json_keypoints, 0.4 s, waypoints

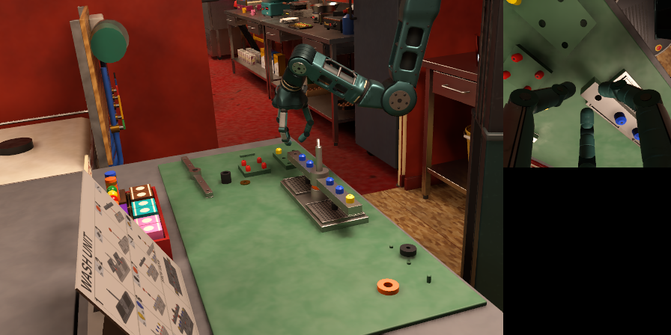R 426 -13 1007, 0 -1 -100, -68 73 -1, 33, tips 0 -25 153, 21 12 153, -22 13 152. Base. Camera 184 1394 1487, 24 -90 -37, -97 -22 -9
{"arm": {"points": [425.8, -12.3, 1127.0, 444.2, -32.9, 1007.2, 407.7, 6.2, 1006.8], "thumb": [0.0, -25.3, 152.7], "index": [21.5, 12.4, 152.7], "middle": [-21.6, 12.5, 152.2]}, "base": [0.0, 0.0, 0.000]}

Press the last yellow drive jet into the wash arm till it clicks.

{"arm": {"points": [493.5, -154.8, 1077.6, 511.7, -174.1, 957.5, 475.1, -135.0, 957.6], "thumb": [0.0, -25.0, 152.6], "index": [21.4, 12.4, 152.6], "middle": [-21.5, 13.0, 152.1]}}
